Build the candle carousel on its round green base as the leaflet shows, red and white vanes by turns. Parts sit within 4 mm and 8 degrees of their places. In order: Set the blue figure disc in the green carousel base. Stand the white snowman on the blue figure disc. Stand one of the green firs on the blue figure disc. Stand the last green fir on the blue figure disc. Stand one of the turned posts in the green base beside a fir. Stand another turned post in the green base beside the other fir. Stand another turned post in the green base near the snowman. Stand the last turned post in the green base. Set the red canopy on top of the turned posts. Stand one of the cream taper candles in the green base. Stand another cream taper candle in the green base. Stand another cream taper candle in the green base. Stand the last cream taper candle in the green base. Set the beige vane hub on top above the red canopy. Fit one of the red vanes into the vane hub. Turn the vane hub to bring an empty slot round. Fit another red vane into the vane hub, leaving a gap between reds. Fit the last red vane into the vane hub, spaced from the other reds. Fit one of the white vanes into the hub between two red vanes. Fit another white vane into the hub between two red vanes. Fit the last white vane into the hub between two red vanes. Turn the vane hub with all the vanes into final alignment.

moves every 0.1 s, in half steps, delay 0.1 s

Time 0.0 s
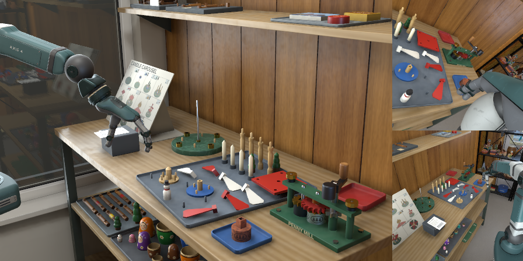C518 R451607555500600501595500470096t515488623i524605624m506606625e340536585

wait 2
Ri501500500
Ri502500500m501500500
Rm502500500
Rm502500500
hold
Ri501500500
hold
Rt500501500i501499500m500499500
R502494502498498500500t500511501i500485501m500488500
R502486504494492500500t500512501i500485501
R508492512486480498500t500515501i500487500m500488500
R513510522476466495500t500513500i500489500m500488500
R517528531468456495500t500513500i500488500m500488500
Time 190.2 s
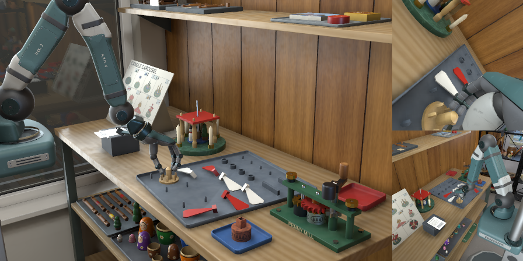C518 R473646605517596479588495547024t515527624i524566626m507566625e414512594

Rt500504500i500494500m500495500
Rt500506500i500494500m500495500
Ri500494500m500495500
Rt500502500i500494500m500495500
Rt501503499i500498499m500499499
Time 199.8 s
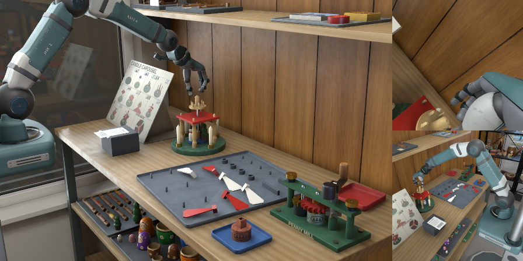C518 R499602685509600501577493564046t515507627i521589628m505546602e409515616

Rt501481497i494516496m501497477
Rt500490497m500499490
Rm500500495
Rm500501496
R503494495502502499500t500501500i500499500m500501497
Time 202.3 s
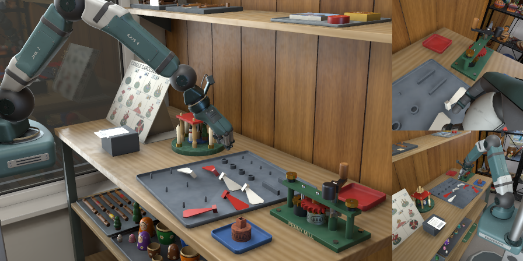C518 R516620578517585550556533424011t515529624i515565626m506543574e418515580

R467528372518558505500
R462532376518556505500
R459538379516556503500
R459556393514548504500
R468578416511538503500
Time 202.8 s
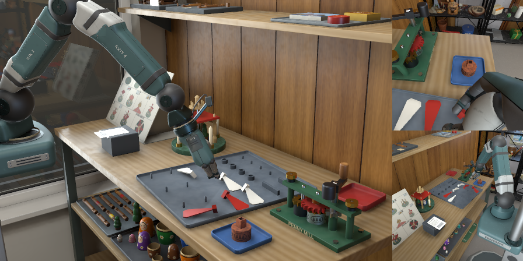C518 R508630548540578549513548413010t515529624i515565626m506543574e418517568

R480582445506524500500
R489566472502512499500
R494538489500504500500
hold
R499502498
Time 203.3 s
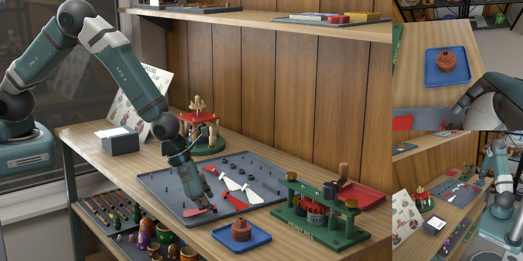C518 R505644541545576546503551414010t515529624i515565626m506543574e424524563

hold
hold
R504512507502502499500
R506524513502504499500
R507530517502502499500
R506528517500498500500
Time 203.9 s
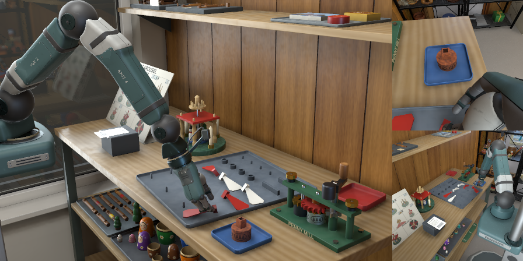C518 R506647542546576547502552414010t515529624i515565626m506543574e426526563

R504518511
hold
hold
Rt500505500i501494500
hold
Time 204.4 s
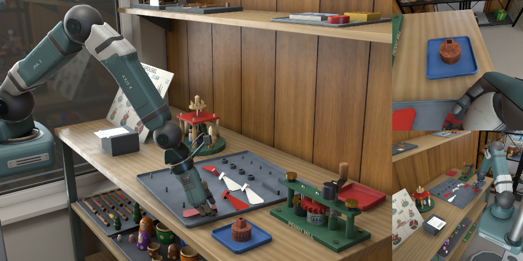C518 R507650544545576547503552414009t515529624i515564626m506543574e428527563

Ri501494500
Rt500505500i501494500
Ri501494500
Rt500501499i500497499
Rt500505498i500493497m500500499
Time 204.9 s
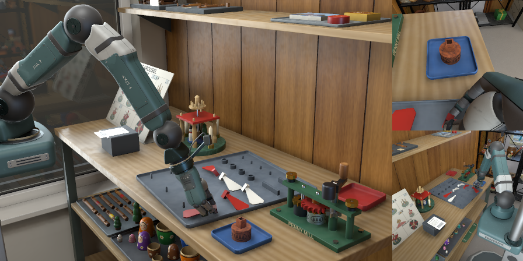C518 R507650544545576547503552414002t515534625i516557626m506543574e428527563

Rt501511496i501489495m500500497
Rt501514495i502488495
Rm500500497
Rm500500497
Ri502488496m500500497
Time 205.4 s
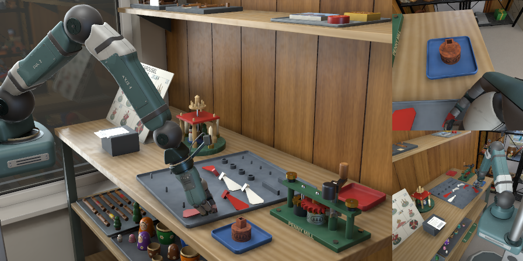C518 R507650544545576547503552414000t515535624i516556625m506544571e428527563

Rm500500497
R500496500
R501482502m500500497
R499468509500498500500
R497456537496486499500
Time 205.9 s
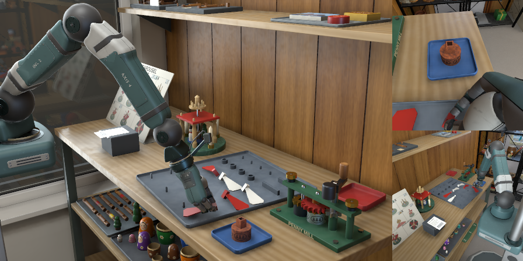C518 R507647545545576547504552414000t515535624i516557626m506544567e426525564

R499448570492474496500t502512497i502487495m500500497
R499450599490464495500
R498454616488456495500
R498458625488454495500m500501498
R500456628488452495500
